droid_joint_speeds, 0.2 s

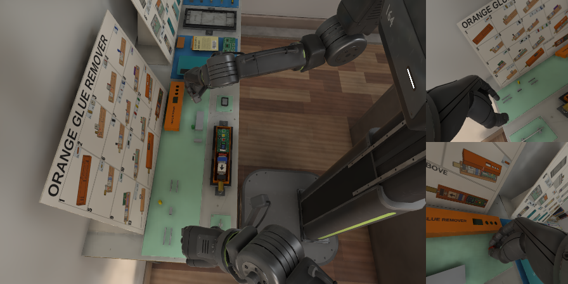R joints -2 6 -19 95 -30 -76 69, 439 -196 19, 0 0 -100, 71 -71 0, 2, tips 13 31 105, 20 46 105, 6 45 106, -8 34 53, -18 33 48. L joints -10 55 -26 127 19 -53 56, 383 220 128, 0 -21 -98, -100 0 -1, 17, tips 13 -18 105, 13 -60 106, 6 -36 63, -8 -33 56, -18 -33 50. Torso joints 920. Base. Camera 369 298 687, 1 -45 -89, -100 -6 2

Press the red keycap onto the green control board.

[-0.02, -0.01, 0.00, 0.30, 0.02, -0.24, -0.17, 1.00, 0.000, 0.000, 0.000, 0.000, 0.000, 0.000, 0.000, 0.000, 0.000, 0.000, 0.000, 0.000, 0.000, 0.000, 0.000, 0.00, 0.00, 0.00, 0.00, 0.00, 0.00, 0.00, 0.78, 0.000, 0.000, 0.000, 0.000, 0.000, 0.000, 0.000, 0.000, 0.000, 0.000, 0.000, 0.000, 0.000, 0.000, 0.000, 0.000, 0.000, 0.000, 0.00]
